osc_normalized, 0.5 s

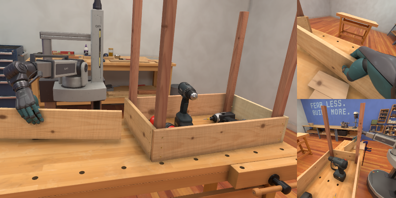R 698 -137 109, -1 43 -90, 100 2 -1, 11, tips 20 47 117, 21 75 124, 3 71 124, -12 68 120, -27 67 108. Camera 1711 -1 508, -91 30 -30, 30 95 7

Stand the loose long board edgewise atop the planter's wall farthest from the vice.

[-0.002, -0.009, 0.387, 0.000, 0.000, 0.000, 1.00, -0.011, -0.014, 0.019, 0.000, -0.014, -0.005, 0.002, -0.007, -0.002, 0.000, 0.000, 0.000, 0.000, 0.000, 0.000]
